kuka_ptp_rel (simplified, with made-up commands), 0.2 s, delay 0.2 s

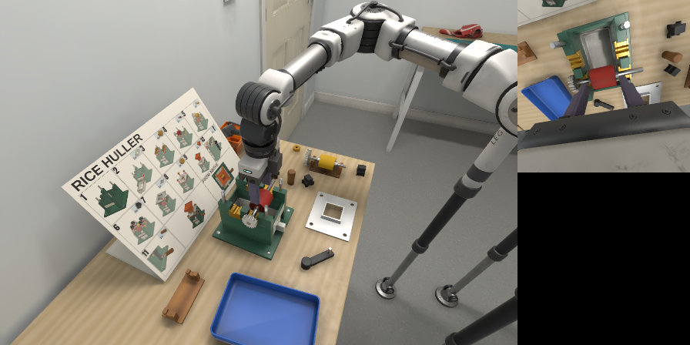R joints 53 96 -96 109 -86 82 -105, 716 13 149, 0 0 -100, -33 -94 0, 56. Torso joints 652. Base. Camera 669 437 614, 8 -71 -69, -100 -9 -2

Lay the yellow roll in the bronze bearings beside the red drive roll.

PTP_REL {A1 5.24, A2 0.57, A3 -0.14, A4 1.39, A5 0.23, A6 -0.45, A7 6.15}
GRIP(65.5)
